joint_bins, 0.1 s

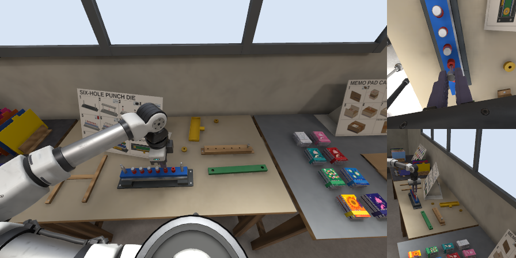R joints -86 99 83 135 79 88 40, 558 101 130, 0 0 -100, 100 1 0, 12. Torso joints 618. Base. Camera 251 -2 612, 71 -2 -71, -3 -100 0

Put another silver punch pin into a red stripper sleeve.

128 127 130 129 130 127 128 1 128 128 128 128
